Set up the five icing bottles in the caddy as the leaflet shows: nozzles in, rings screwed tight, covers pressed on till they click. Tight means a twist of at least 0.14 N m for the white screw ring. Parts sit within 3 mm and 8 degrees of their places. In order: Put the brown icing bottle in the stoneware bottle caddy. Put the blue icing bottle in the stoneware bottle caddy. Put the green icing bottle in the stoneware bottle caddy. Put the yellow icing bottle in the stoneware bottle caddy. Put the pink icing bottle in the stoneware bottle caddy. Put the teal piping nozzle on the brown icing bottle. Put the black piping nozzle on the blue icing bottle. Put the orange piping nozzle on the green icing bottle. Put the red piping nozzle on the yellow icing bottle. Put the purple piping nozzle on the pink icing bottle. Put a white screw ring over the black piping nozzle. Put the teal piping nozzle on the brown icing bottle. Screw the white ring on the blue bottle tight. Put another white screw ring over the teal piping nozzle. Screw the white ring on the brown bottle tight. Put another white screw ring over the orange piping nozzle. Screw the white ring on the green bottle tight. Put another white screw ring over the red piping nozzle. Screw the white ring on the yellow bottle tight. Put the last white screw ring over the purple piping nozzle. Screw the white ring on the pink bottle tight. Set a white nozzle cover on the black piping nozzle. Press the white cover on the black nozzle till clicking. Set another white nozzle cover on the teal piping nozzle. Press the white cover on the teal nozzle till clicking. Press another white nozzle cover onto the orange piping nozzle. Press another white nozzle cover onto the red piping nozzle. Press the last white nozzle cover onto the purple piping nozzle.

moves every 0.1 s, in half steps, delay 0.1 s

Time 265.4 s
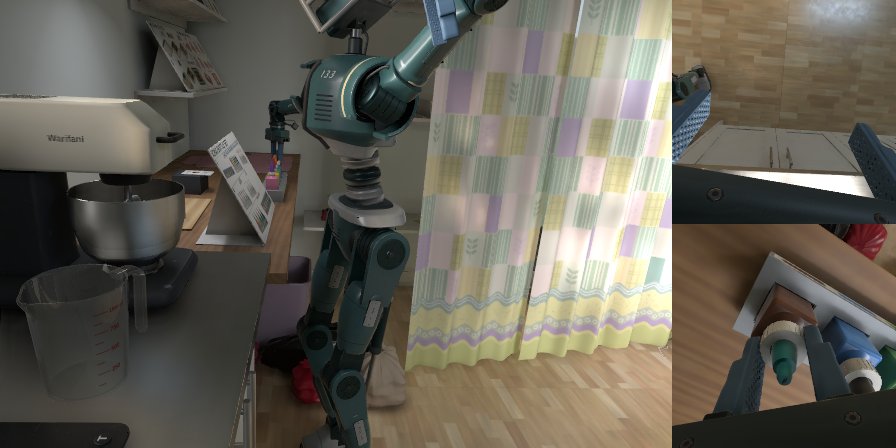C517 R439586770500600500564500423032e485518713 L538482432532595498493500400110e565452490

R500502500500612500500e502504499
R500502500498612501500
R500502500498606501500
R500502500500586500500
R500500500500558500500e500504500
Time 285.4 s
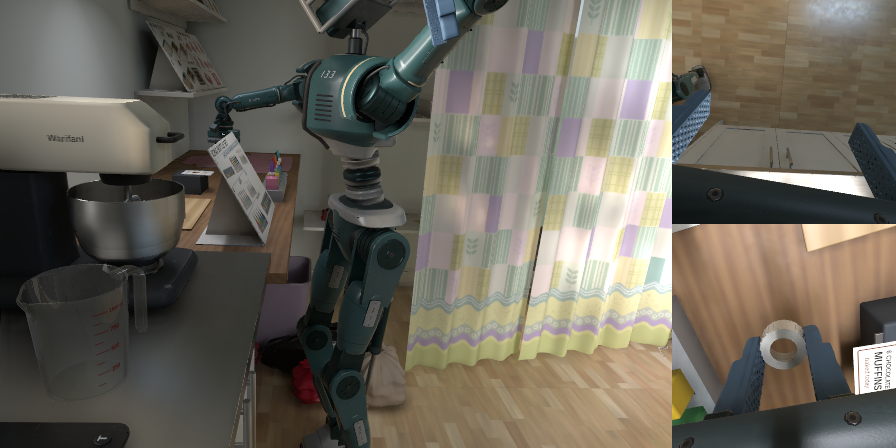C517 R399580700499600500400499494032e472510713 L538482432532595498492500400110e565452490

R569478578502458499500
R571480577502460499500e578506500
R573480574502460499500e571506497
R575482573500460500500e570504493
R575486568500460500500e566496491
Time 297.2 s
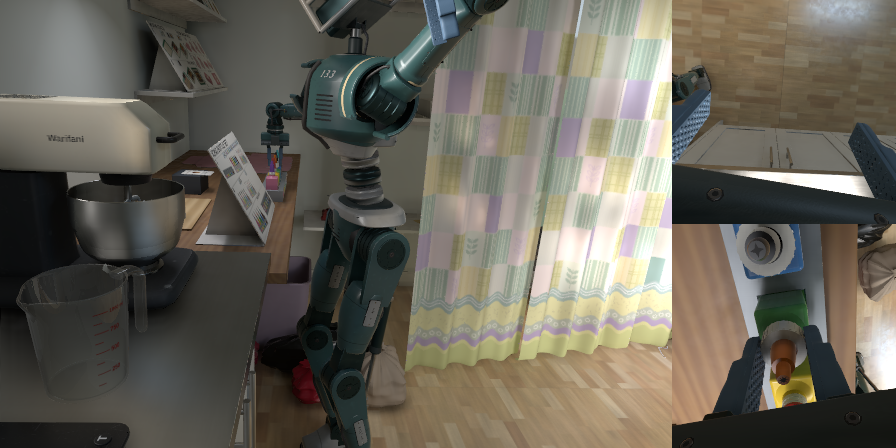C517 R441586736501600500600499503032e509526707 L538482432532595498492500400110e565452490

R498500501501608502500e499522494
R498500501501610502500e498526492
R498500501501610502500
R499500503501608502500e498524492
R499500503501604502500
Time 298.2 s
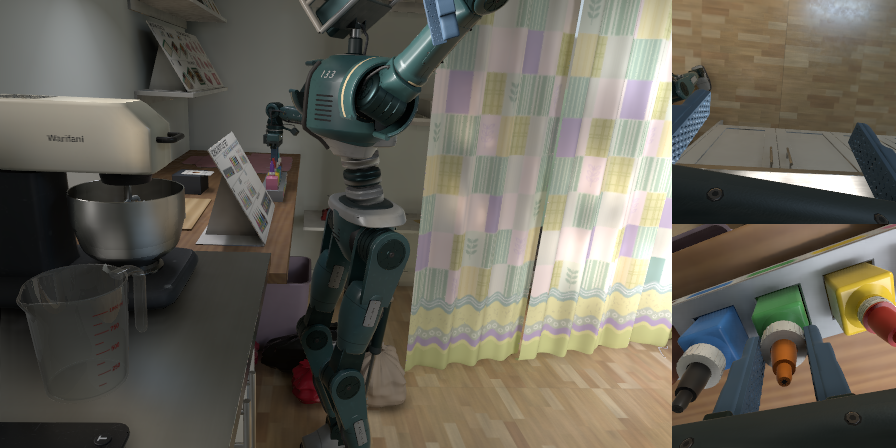C517 R440586735500600499494499400032e508536704 L538482432532595498492500400110e565452490

hold
R499498503503496501510
R499498503503486501500
R499498503503450501500e504490503
R501498502502412499500
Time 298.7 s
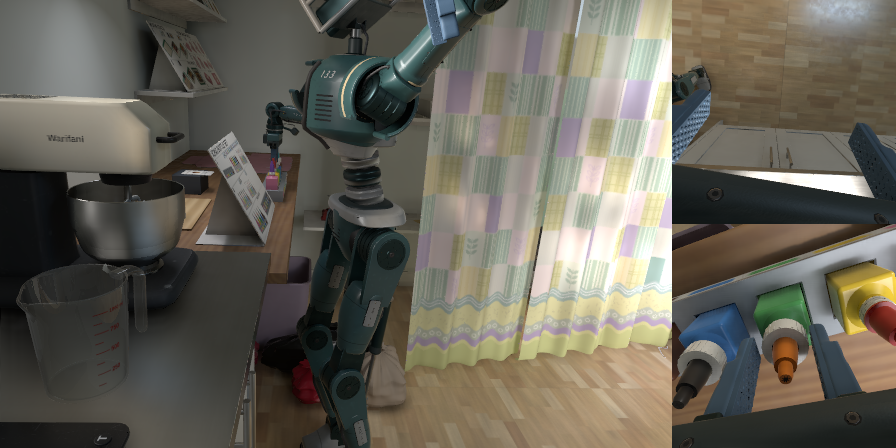C517 R440586736500600500501500400042e508536704 L538482432532595498492500400110e565452490

R500500500502390499500e502478508
R502500499502382499500
R501500497500382500500e504478507
R500500500500382500500
R500500500500382500500e501480506
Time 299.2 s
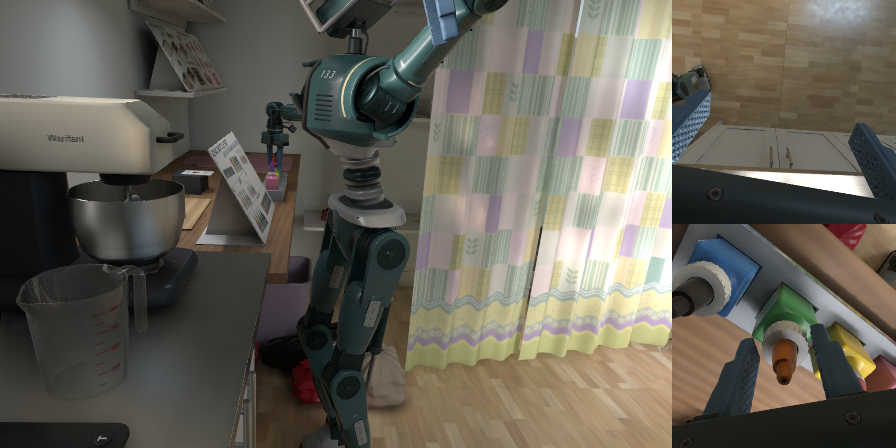C517 R440586736500600500585500448042e509530706 L538482432532595498492500400110e565452490

R500500500502382499500
R500500500502382499500e500482504
R500500500500380500500
R500502500500382500500e499488503
R500502500500382500500
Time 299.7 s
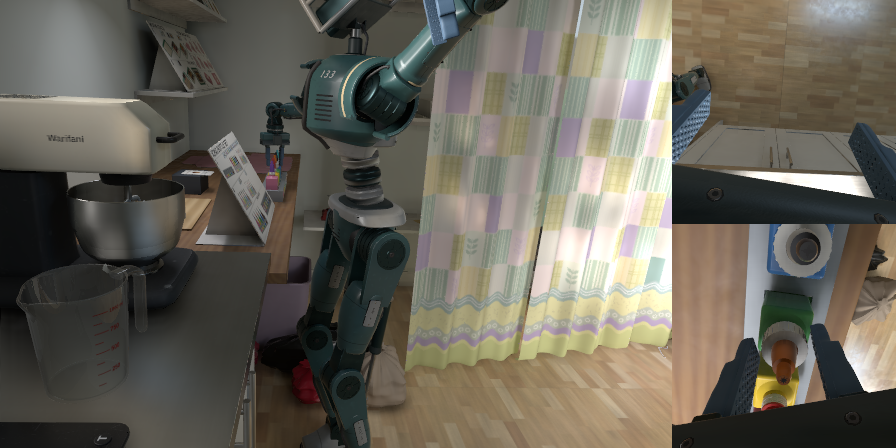C517 R440586736500600500587500550042e509524708 L538482432532595498492500400110e565452490

R500500500500382500500e499488503
R502500499502382499500
R500500500500382500500e501490502
R500500500500382500500
R500500500500382500500e501488502
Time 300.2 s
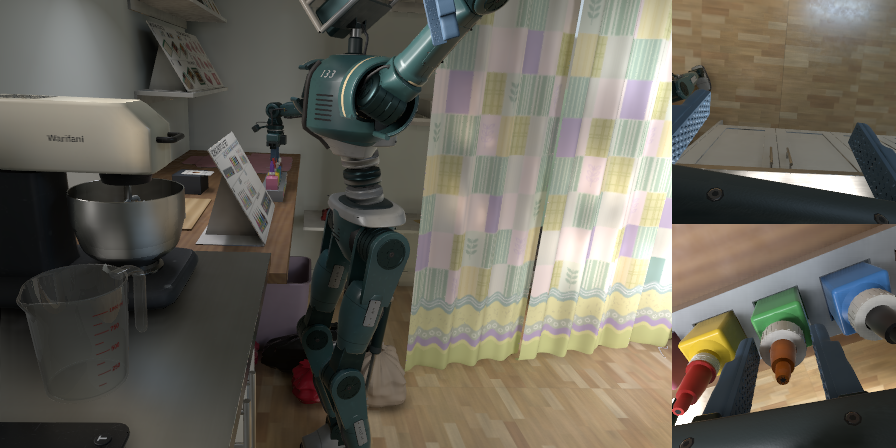C517 R440586736500600500497500600042e509520709 L538482432532595498493500400110e565452490

R500500500500382500500
R500500500500382500500e501488502
R500500500500382500500e498494501
R500500500500382500500
R500500500500380500500e501488502
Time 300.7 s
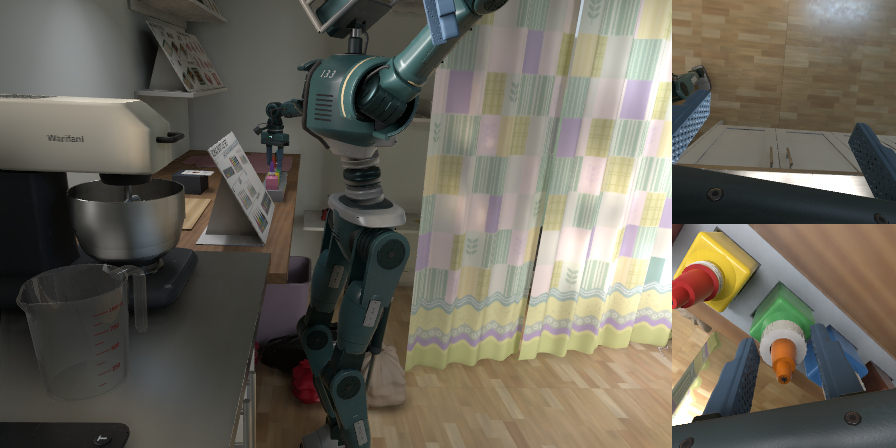C517 R440586736500600500411500546042e509517709 L538482432532595498492500400110e565452490

R502500499500380500500
R500500500500380500500e498498501
R500500500501382502500
R500500500501388502500e498494501
R502500499502414499500
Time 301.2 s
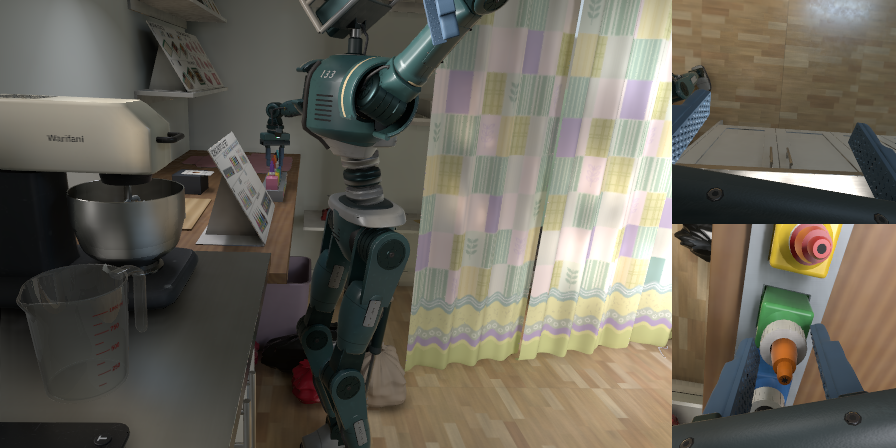C517 R440586736500600500412500452042e509515710 L538482432532595498493500400110e565452490

R500500500502446499480
R500500500500474500500
hold
hold
hold
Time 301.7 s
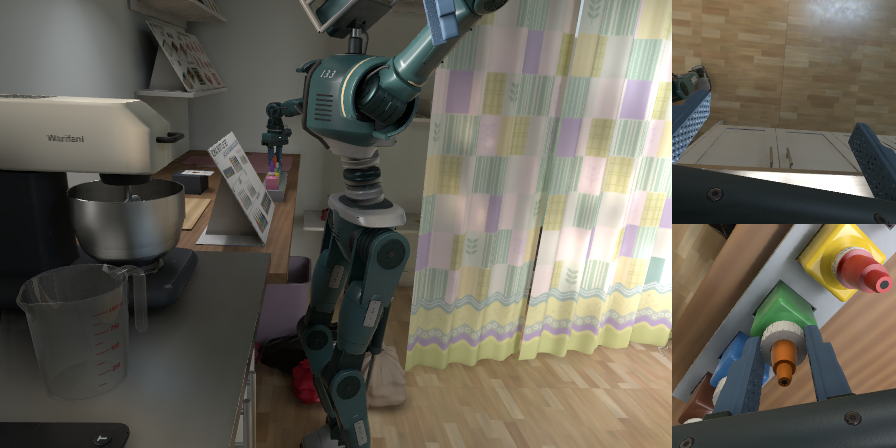C517 R440586736500600500442500418032e509513710 L538482432532595498492500400110e565452490

hold
R500502500500544500500e502508499
R500502500500588500500e502510499
R500502500500608500500e503512498
R500502500498608501500
R500502500498610501500e497512499
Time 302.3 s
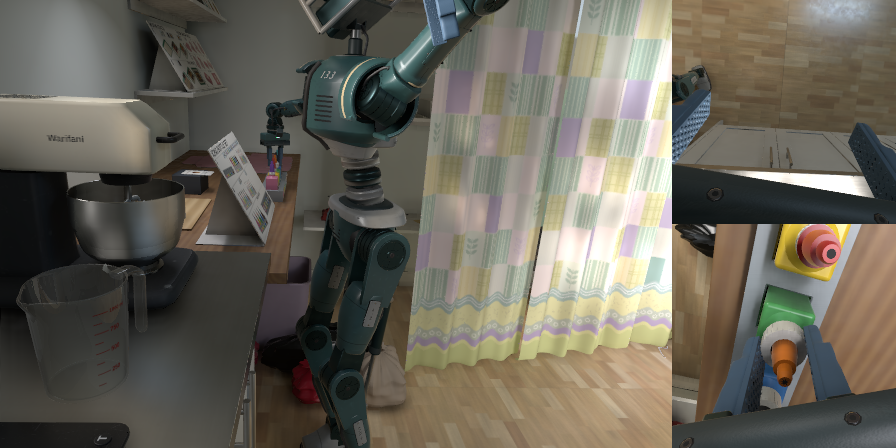C517 R440586736500600501415500447032e509515710 L538482432532595498493500400110e564453490

R500502500498610501500
R500502500500608500500e499512498
R500502500500610500500
R501502502498610501500e503510498
R501502502498610501500e505512497
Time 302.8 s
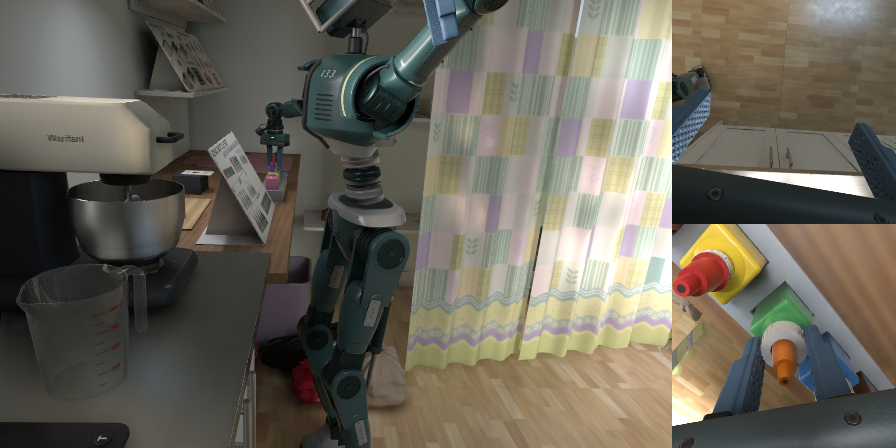C517 R440586736500600501414500551032e509517709 L538482432532595498492500400110e565452490

R500502500500610500500e503518496
R498502501500608500500
R498502501500608500500e501512497
R501502502500610500500
R501502502500608500500e503514496
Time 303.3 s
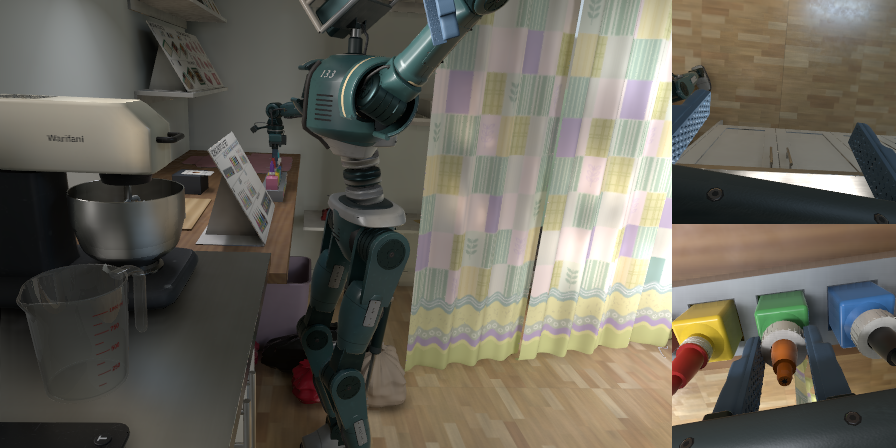C517 R440586736500600500496500600032e509520709 L538482432532595498492500400110e565452490

R501502502500608500500
R498502501500610500500e504514495
R498502501500610500500e500520496
R498500501501610502500
R499500503501610502500e502518495
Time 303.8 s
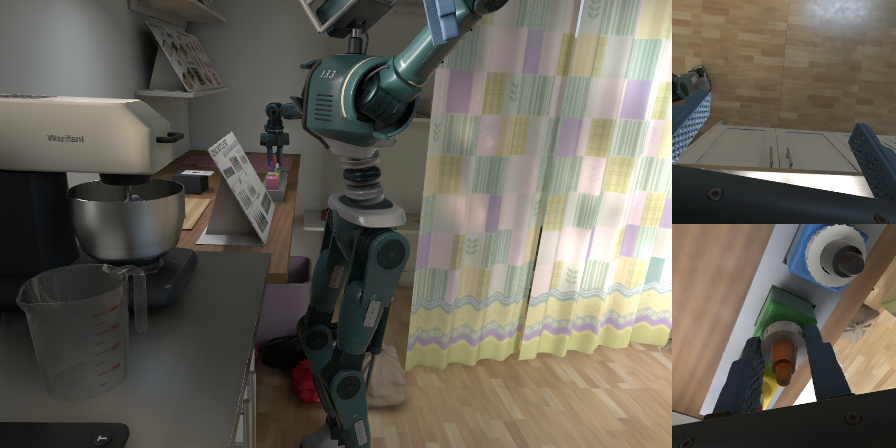C517 R440586736501600500581500559032e509524708 L538482432532595498492500400110e565452490

R499500503501610502500
R498500501500610500500e502518495
R498500501500608500500
R498500501501608502500e499524494
R498500501501610502500
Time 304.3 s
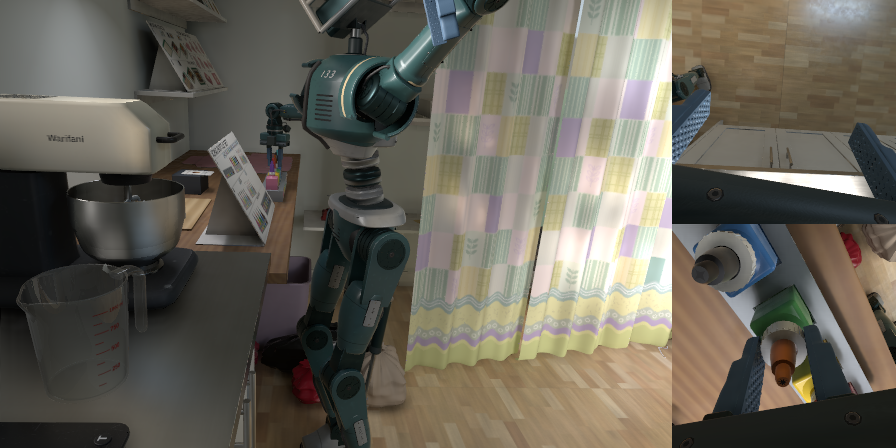C517 R440587736501600500593499464032e509528707 L538482432532595498492500400110e565453490

R498500501501610502500e500526491
R498500501501610502500
R499500503501604502500e499528489
R499500503501584502500
R499500503501560502500
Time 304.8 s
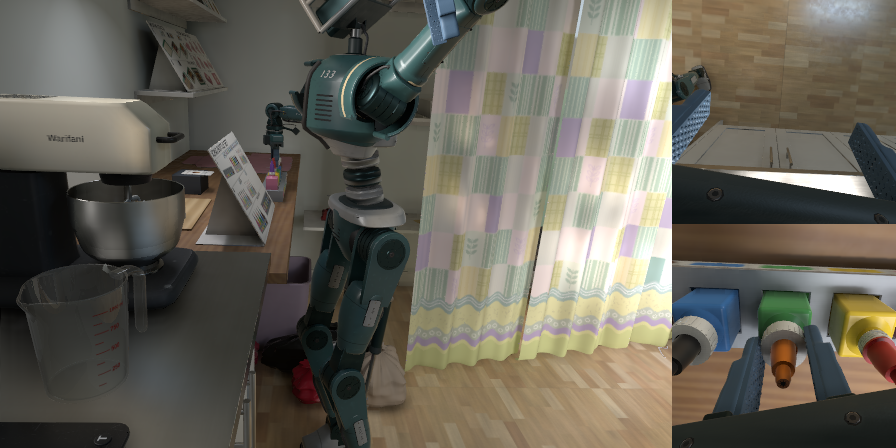C517 R440587736501600500523500403032e508534705 L538482432532595498492500400110e565452490

R499500503501532502500
hold
hold
R499498503503496501510
R498498501503486501500
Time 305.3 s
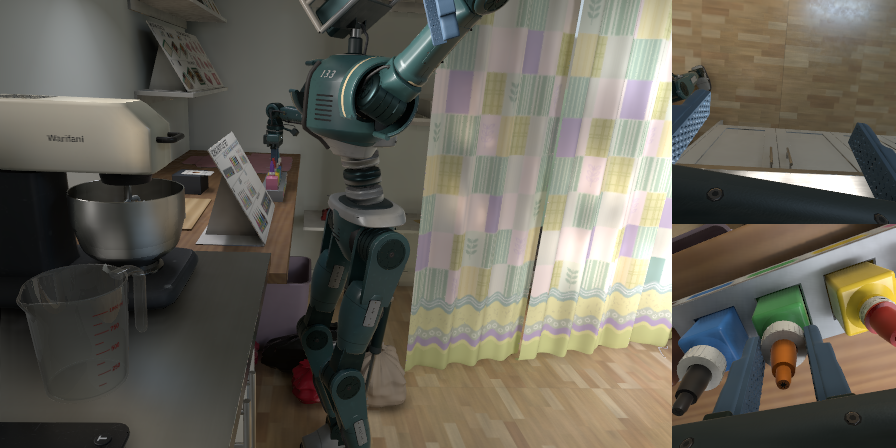C517 R440587736500600499495499400032e508536704 L538482432532595498492500400110e565452490

R500500500502454499500e502490503
R502500499502420499500
R500500500500400500500e504480507
R500500500500392500500
R500500500500392500500e501480506
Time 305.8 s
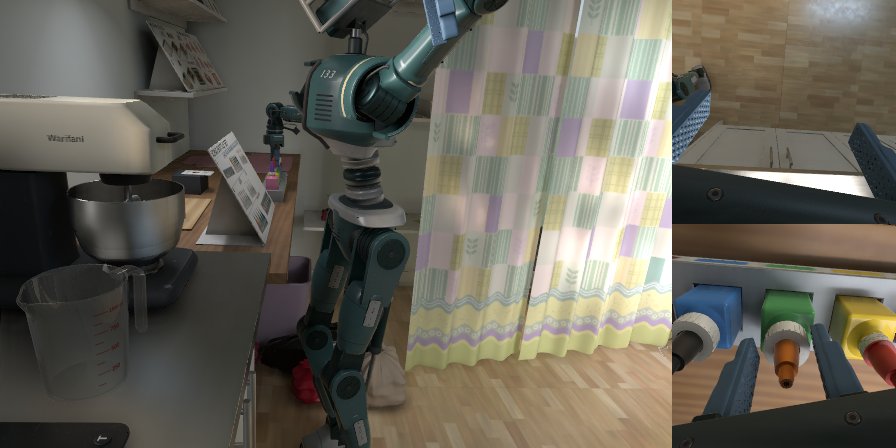C517 R440587736500600500543500410042e509532705 L538482432532595498492500400110e565452490

R499500498502390499500
R500500500502392499500e503480505
R500500500500390500500
R500500500500392500500e502486503
R500500500500396500500
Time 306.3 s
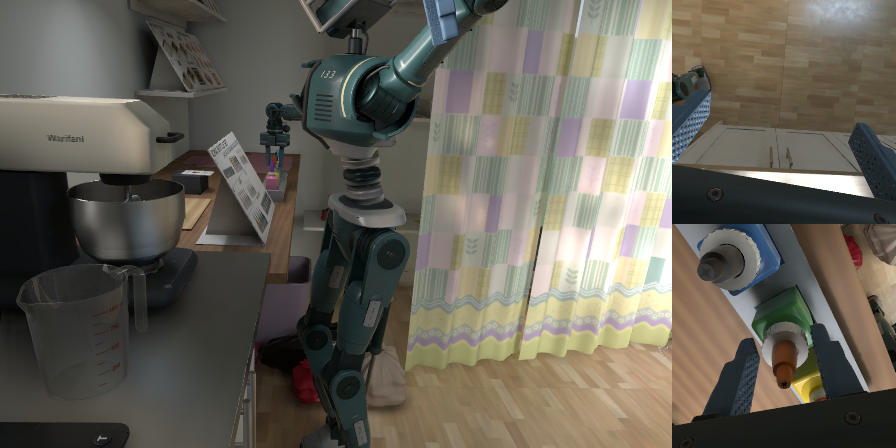C517 R440587736500600500599500486042e509526707 L538482432532595498492500400110e565453490

R502500499500420500500e501490502
R500500500500448500480
R500502500500474500500
hold
hold
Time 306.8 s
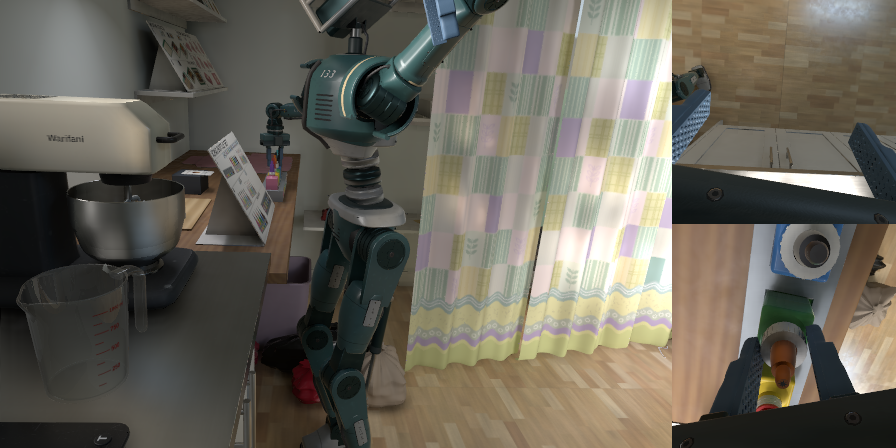C517 R440587736500600500588500547033e509524708 L538482432532595498493500400110e565452490

hold
hold
R500500500500546500500e503512496
R500502500500592500500
R500502500500612500500e502520495
R500502500500608500500
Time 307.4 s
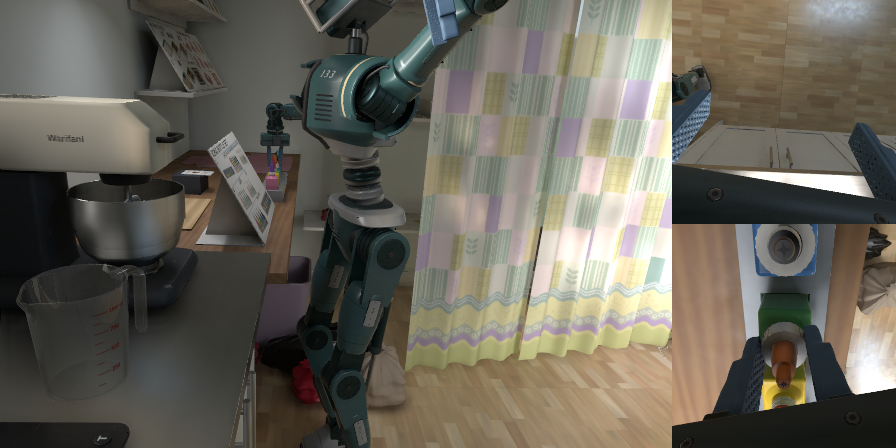C517 R440587736500600500598500517032e509525707 L538482432532595498492500400110e565452490

R500500500500594500500e499522494
R498500501500576500500
R498500501500558500500
R498500501501544502500
R498500501501538502500
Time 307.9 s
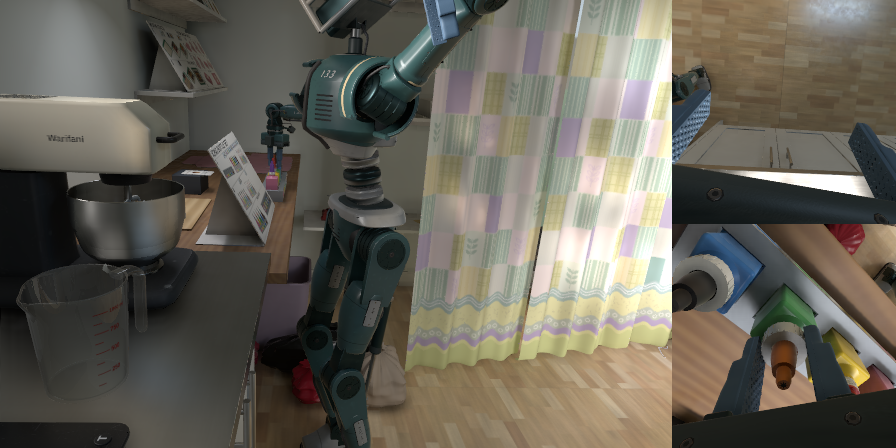C517 R441587736501600500582499443032e509529706 L538482432532595498492500400110e565452490

R498500501501538502500e500512496
R498500501501538502500
R498500501499538503500
R498500501501538502500
R498500501500538500500
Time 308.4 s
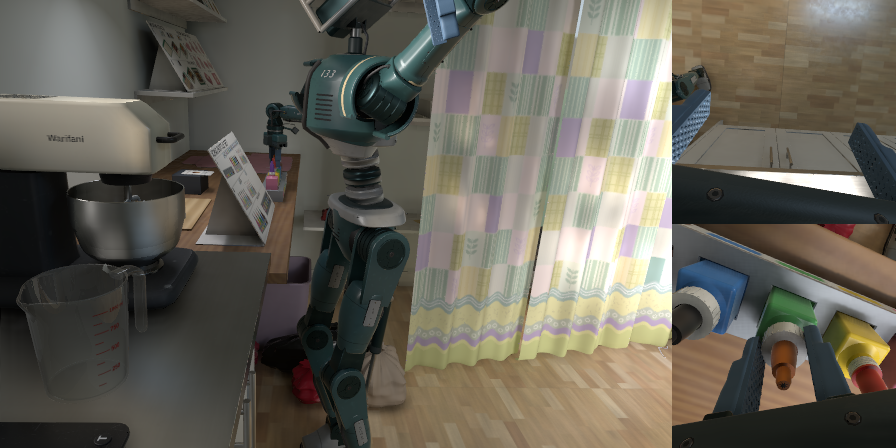C517 R441587736500600500558500419032e509531706 L538482432532595498492500400110e565452490

R498500501500538500500e498514497
R498500501501538502500
R498500501501528502500
R497500502501520502500
R500500500500496500500
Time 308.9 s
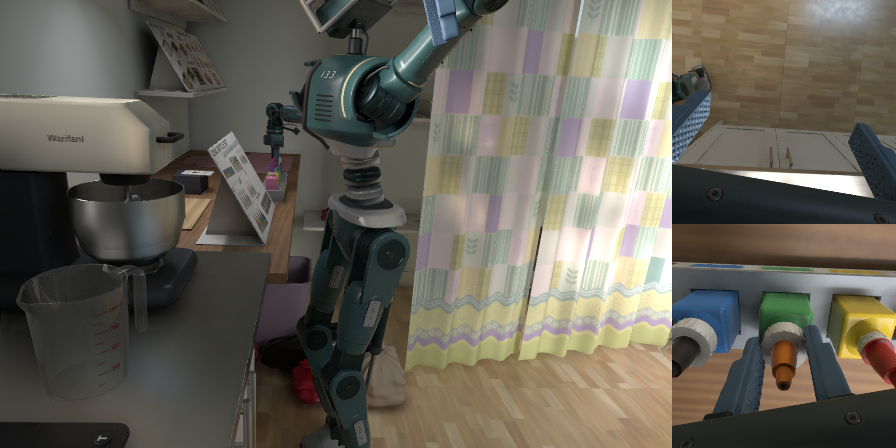C517 R441587735501600500530500404032e509533705 L538482432532595498492500400110e565453490

hold
hold
hold
hold
R500500500500500500510
hold
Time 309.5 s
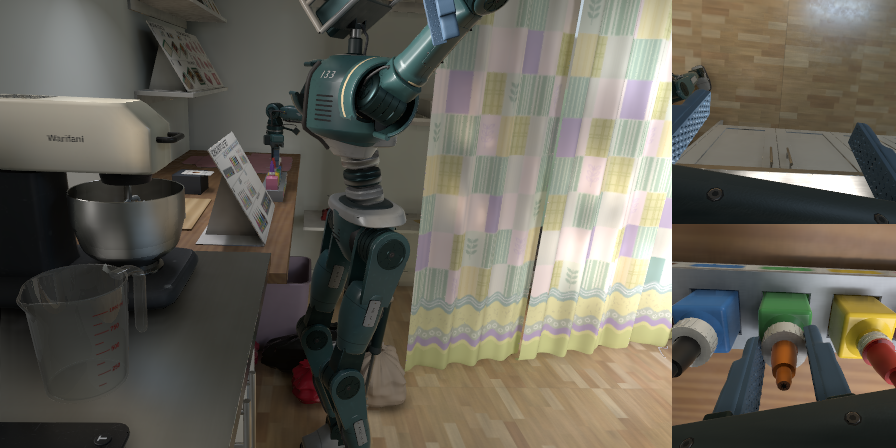C517 R441587736501600500531500405032e509533705 L538482432532595498492500400110e565453490

hold
hold
R499496498500498500500
R494482497500494500500
R483472489500486500500
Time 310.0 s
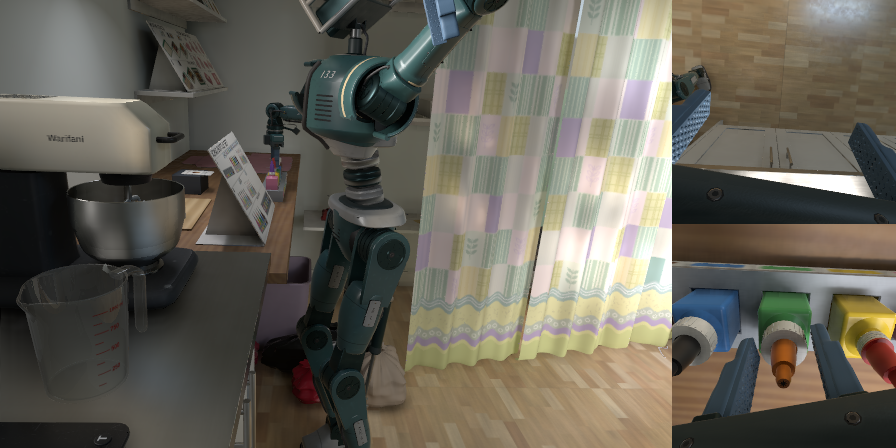C517 R441586735501600500532500405042e509533705 L538482432532595498492500400110e565453490

R461474476500466500500e476490511
R442484461500448500500e459494513
R429492450500436500500e450488517
R426498445500432500500e445482517
R429502443500430500500e444482515
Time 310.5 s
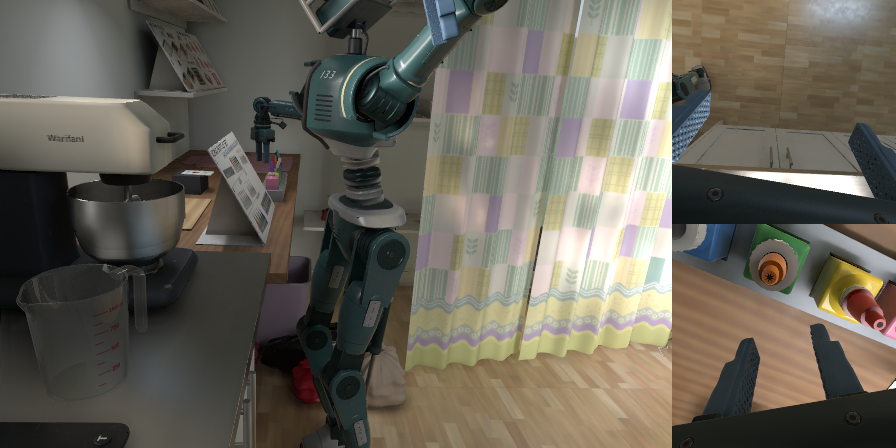C517 R427581727500600500567500426042e501530708 L538482432532595498493500400110e565453490

R431504442500430500500e442484511
R435506440500430500500e441482510
R436506439500430500500e442478507
R442508436498430501500e438478504
R443508435498430501505e442476503
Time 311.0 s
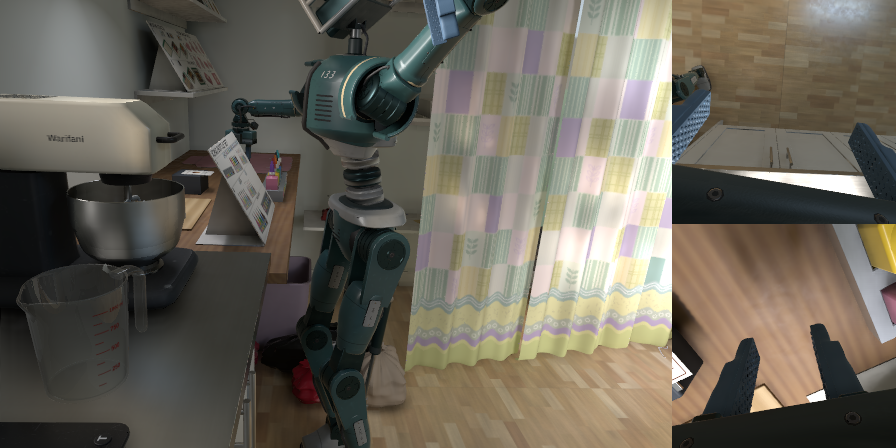C517 R409583711501600501598499481042e485525712 L538482432533595498492500400110e565453490

R447508433498430501500e440476499
R451508433501432502500e437458498
R455510431501432502500e434444496
R457512428500430500500e430450489
R459510427497430499500
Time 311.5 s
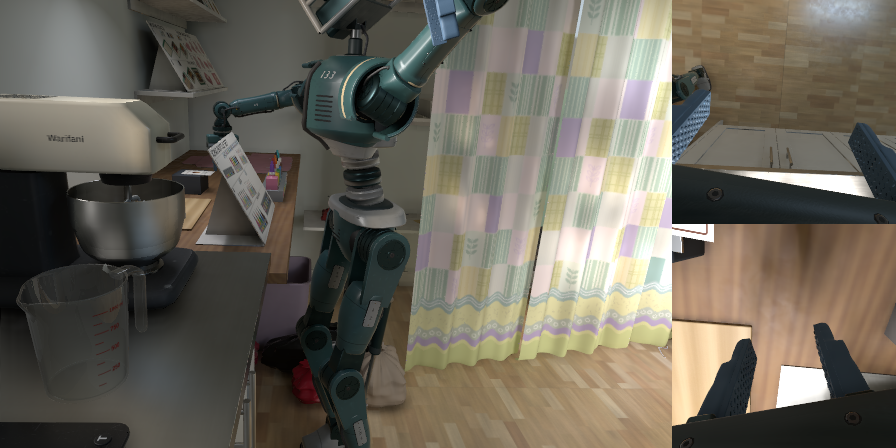C517 R396585693500600501590499544047e469515711 L538482432532595498492500400110e565453490

R463512425498430501500
R467514424498430501500
R469512423500430500500
R471512422500430500500
R476514420498432501500
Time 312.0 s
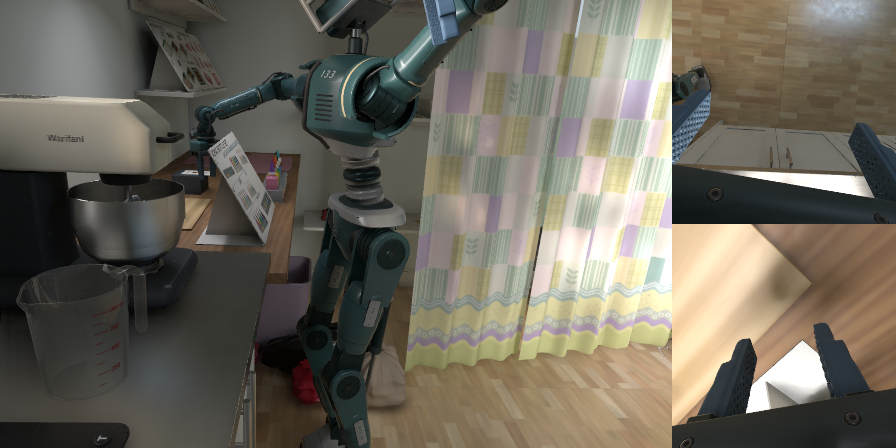C517 R386589673500600501545499589047e451508706 L538482432532595498492500400110e565452490

R479514418498430501500
R481514417500430500500
R482514414500430500500
R486516414498430501500
R492516411498430501500
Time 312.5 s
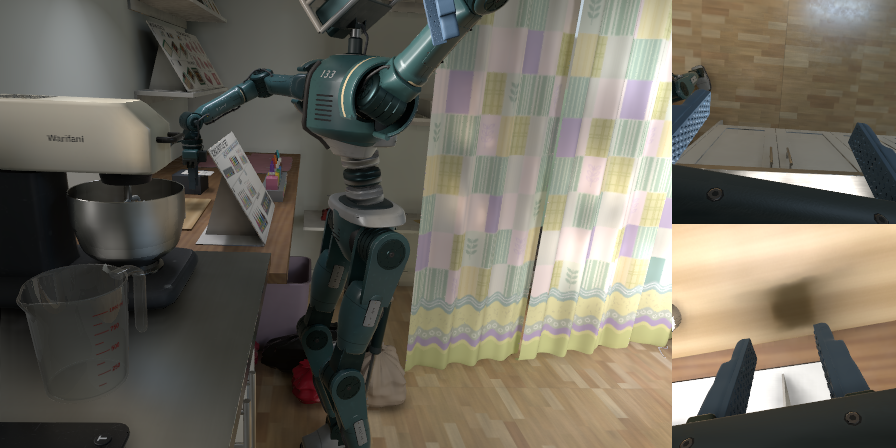C517 R381592654500600500489500599047e435505695 L538482432532595498492500400110e565452490

R493516410500430500500
R496518411500432500500
R499518416498438501500
R501518428498446501500
R502516442500458500500
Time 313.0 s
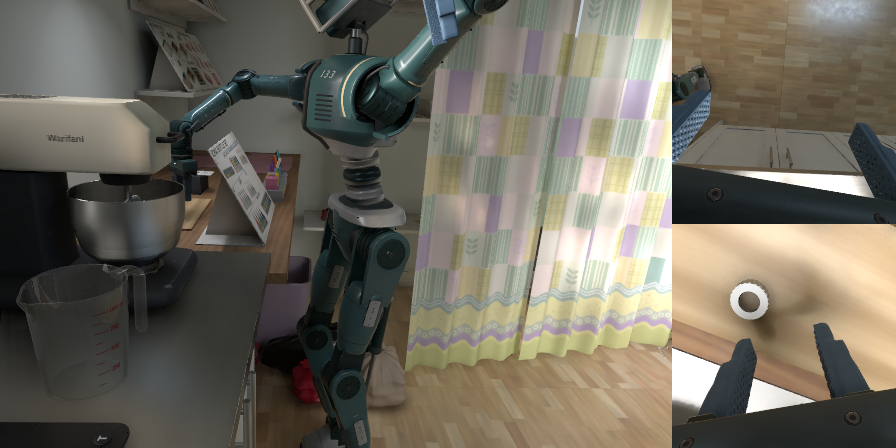C517 R379597628500600500430500571047e422507681 L538482432533595498492500400110e565452490

R501514461500472500500
R501510477500482500500
R501506490
hold
hold
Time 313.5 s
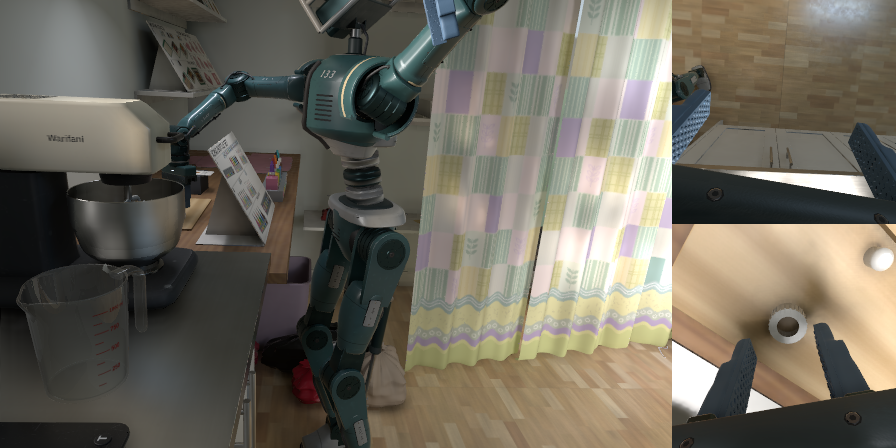C517 R379600621500600500417500556047e417508674 L538482432532595498492500400110e565452490

R500510500498500501500
R498524501
R497536504
R497538502
R498532501
R498522501
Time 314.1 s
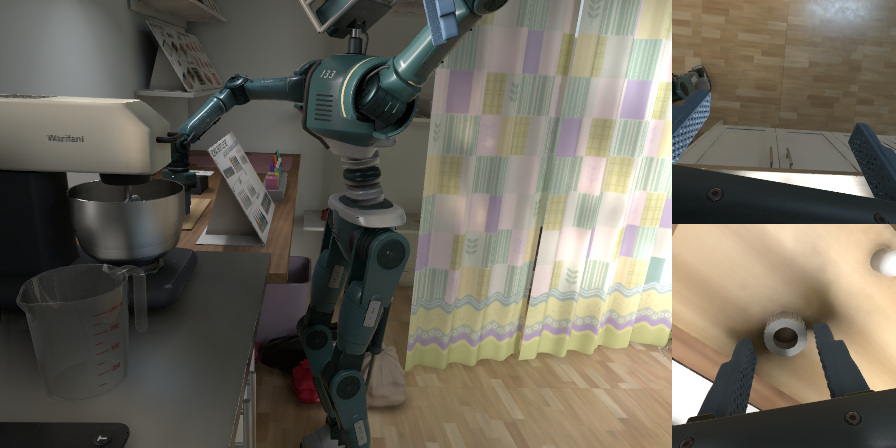C517 R379606621500600500417500556047e417511672 L538482432532595498492500400110e565452490

R500510500
hold
R500500500
R500500500500500500475
hold
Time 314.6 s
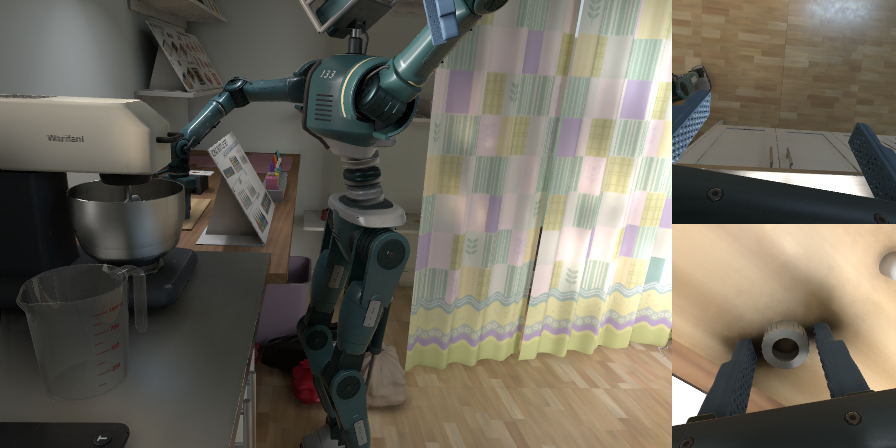C517 R379609621500600500417500556047e416513671 L538482432532595498492500400110e565452490

hold
hold
hold
hold
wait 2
R499482507500498500500
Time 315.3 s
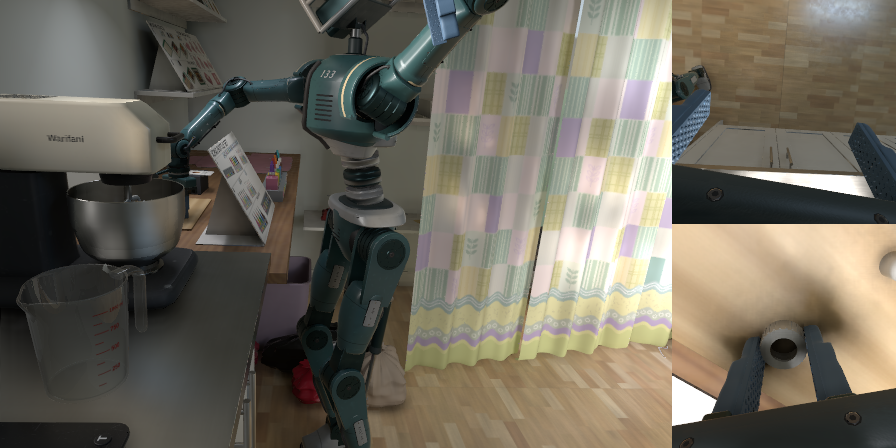C517 R379609621500600500417500556033e416513671 L538482432532595498492500400110e565452490

R497466520500494500500
R494452547500486500500
R491448571500478500500
R492448589500472500500
R494452597500468500500
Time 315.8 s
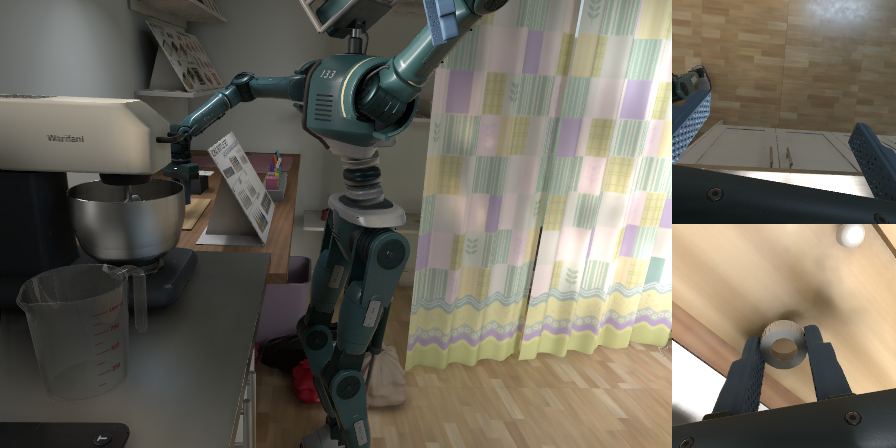C517 R378599632499600499411500545033e421509680 L538482432532595498493500400110e565452490

R498454599500466500500
R503456599500466500500
R510458600502464499500
R514460600502464499500
R521462600502462499500
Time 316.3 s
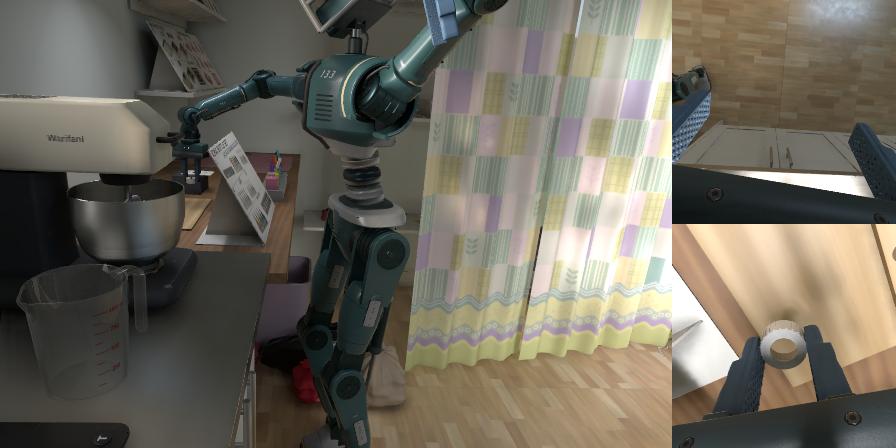C517 R379587659500600499401500515033e436506696 L538482432532595498493500400110e565452490

R529462598500460500500
R537462596501460502500
R543464593500460500500
R551466588502458499500e583524530
R559468586502458499500e585532526
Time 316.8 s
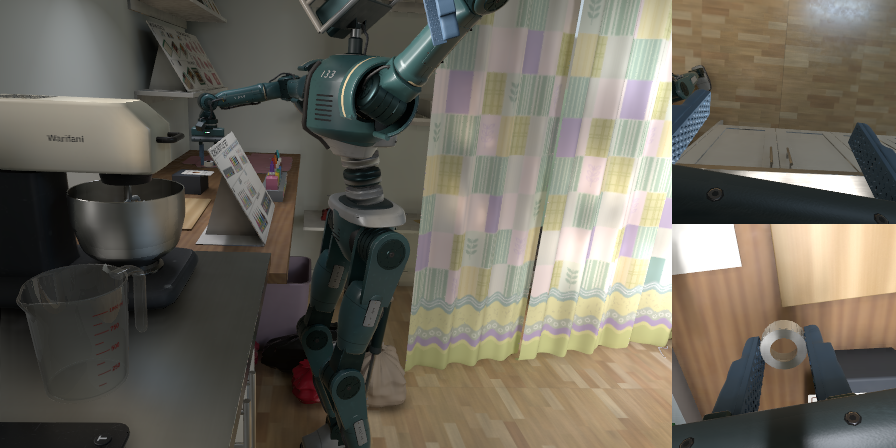C517 R389577684500600499402499480033e456508708 L538482432532595498493500400110e565452490

R567472579502460499500e590530521
R572474577500460500500e588522515
R579476573502460499500e590522509
R584480565502460499500e591526502
R590484560502462499500
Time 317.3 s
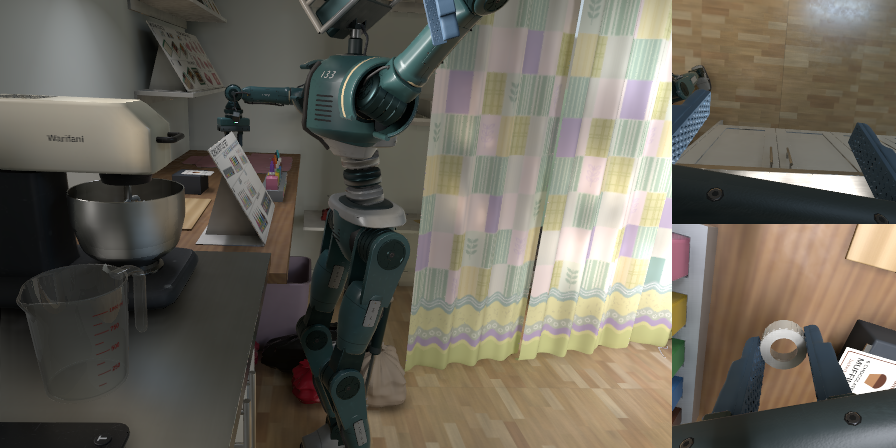C517 R408570704500600500416500446033e480516713 L538482432532595498493500400110e565453490

R592488554500462500500
R593494549500464500500e591510486
R592500543500466500500e590514480
R578512532502474499500e573508480
R561520523501480497500e557504482
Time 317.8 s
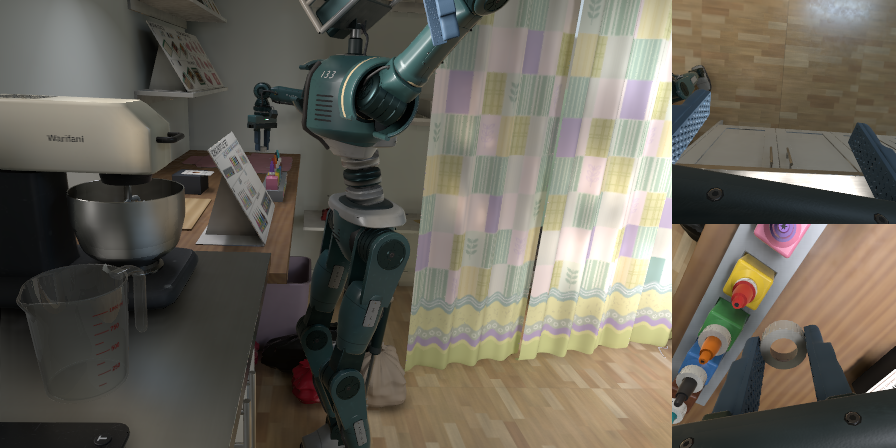C517 R432568717499600499438499422033e505520710 L538482432532595498492500400110e565453490

R537524514499488498500
R517522506500494500500
R505514502
hold
hold
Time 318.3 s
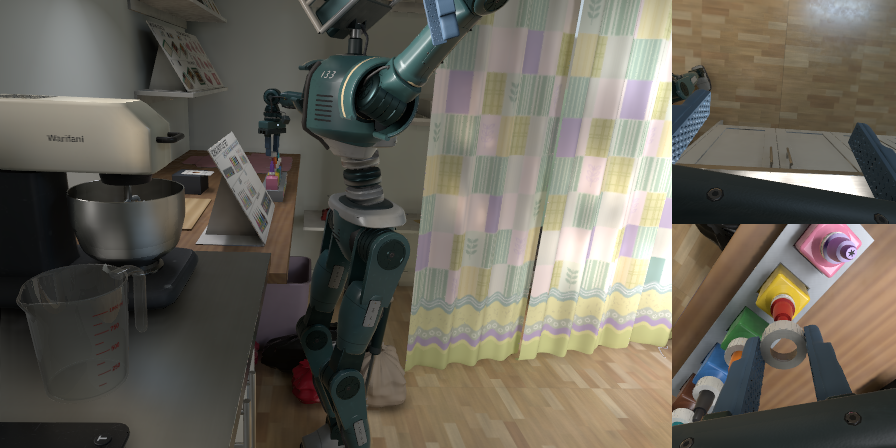C517 R440573720500600500444500417033e513521707 L538482432532595498492500400110e565453490

hold
R504508495
R510516492
R510524492
R505528497
R502530499e501510497
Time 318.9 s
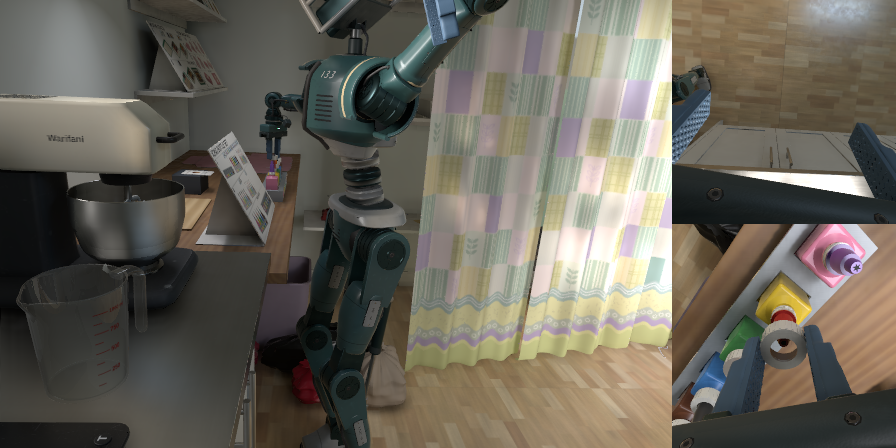C517 R441577718500600500444500417033e515521706 L538482432532595498492500400110e565453490

R500532500e501512497
R500530500e496504500
R500526500e499490503
R499520498e497486504
R501514497e497486504
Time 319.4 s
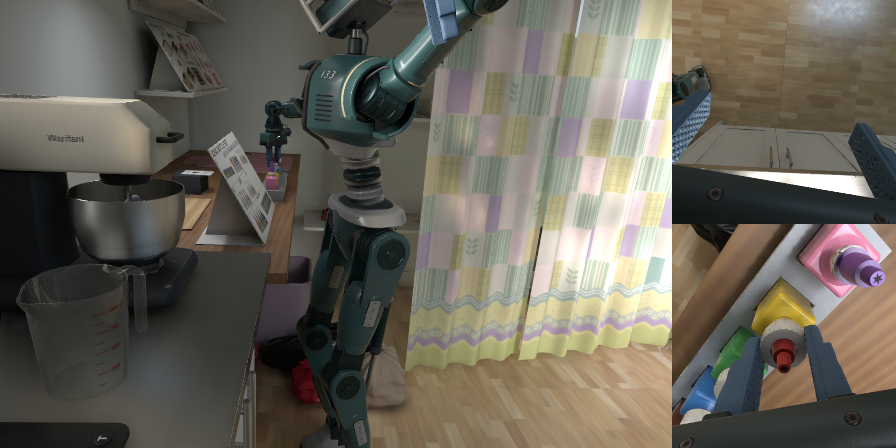C517 R441584718500600500444500417033e515522706 L538482432532595498493500400110e565453490

hold
R500502500
hold
hold
R500502500498546501500
R498502501497590499500e501514497
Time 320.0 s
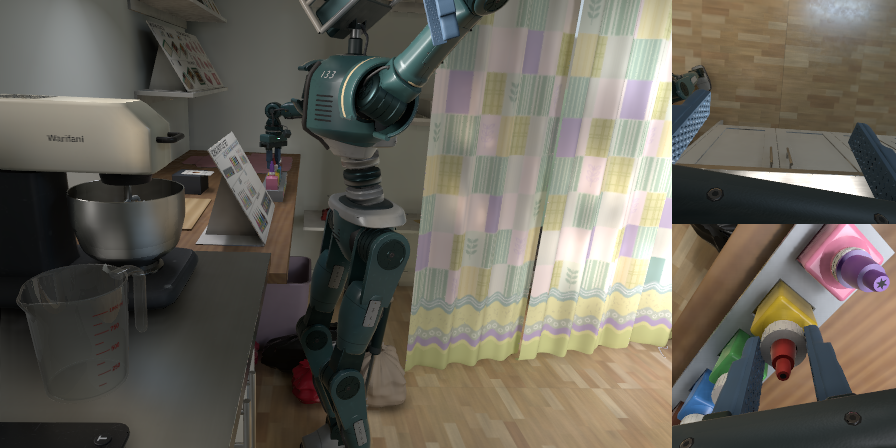C517 R441585718500600500442500419033e514520707 L538482432532595498492500400110e565453490

R498502501497612499500e502524495
R499502498500614500500e501530493
R499502498500614500500
R500502500498614501500e503520494
R498502501498616501500e502502499
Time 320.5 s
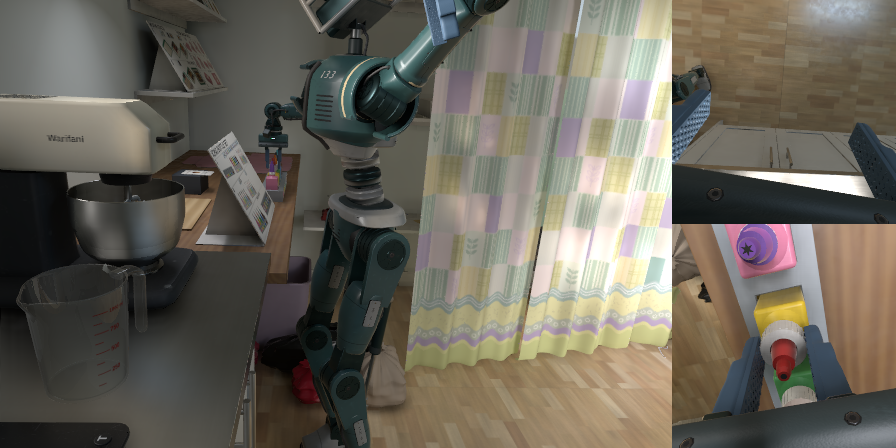C517 R441585718501600500400501505033e514525706 L538482432532595498492500400110e565453490

R498502501500614500500
R498502501500612500500e501508497
R498502501501614502500e501506497
R498502501501616502500
R498502501500612500500
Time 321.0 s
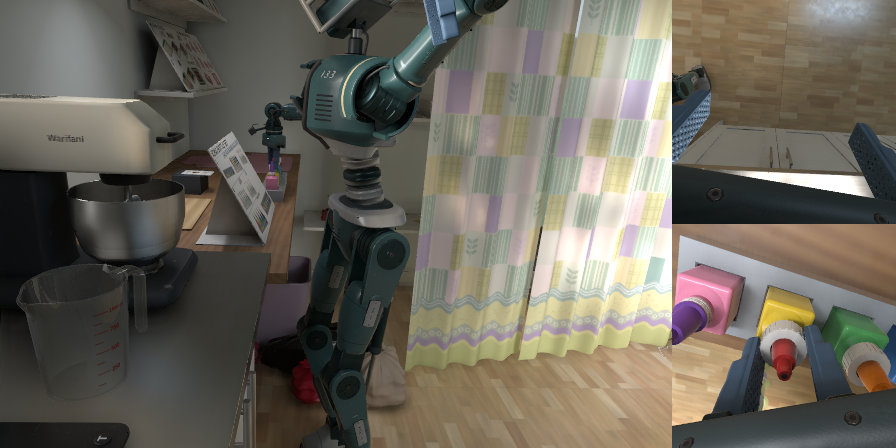C517 R441585718500600500454501589033e515526705 L538482432532595498492500400110e565452490

R498502501500612500500
R498502501500614500500e501494502
R498502501500614500500
R498502501500614500500e501510497
R497502499500614500500e500500500
